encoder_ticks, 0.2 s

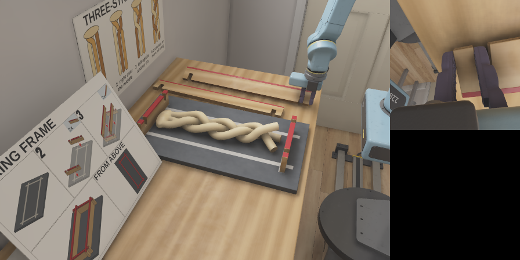R joints -8 28 5 142 -8 12 -73, 370 69 26, -1 2 -100, 100 -6 -1, 20. Torso joints 499. Base. Camera 389 1152 687, 27 -74 -62, -94 -35 0
1961,2369,2104,3663,1957,2183,1220,20,499,0,0,2048

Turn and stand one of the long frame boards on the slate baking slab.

1812,2376,1990,3646,1843,2230,1350,0,499,0,0,2048
